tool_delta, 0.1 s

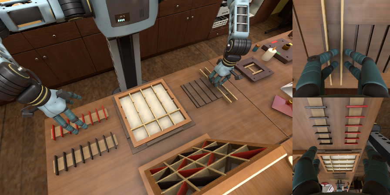R -262 449 234, 27 95 12, -41 0 91, 112, tips 19 -66 131, 19 66 131, -19 66 131, -19 -66 131. L 371 580 488, 0 100 0, -91 0 -42, 14, tips 19 15 131, 19 -15 131, -19 -16 131, -19 15 131. Base. Camera 622, -1 83 56, 100 1 0

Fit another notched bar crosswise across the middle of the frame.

R500500500 L500500515500500500499t500500500i500500500m500500500r500499500 B500500500
